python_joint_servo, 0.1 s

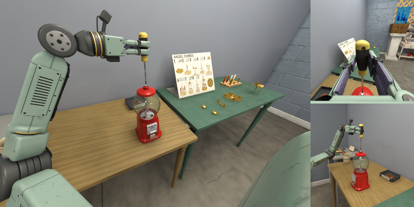R joints -33 89 34 104 66 60 4, 636 -258 480, 9 -99 -10, -100 -9 0, 31. Torso joints 617. Base. Camera 230 -49 520, 70 -46 -55, -55 -83 0
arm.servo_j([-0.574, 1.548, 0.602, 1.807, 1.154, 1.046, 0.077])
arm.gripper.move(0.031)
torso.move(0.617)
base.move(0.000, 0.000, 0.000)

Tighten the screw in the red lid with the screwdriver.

arm.servo_j([-0.675, 1.610, 0.650, 1.928, 1.316, 0.939, -0.150])
arm.gripper.move(0.019)
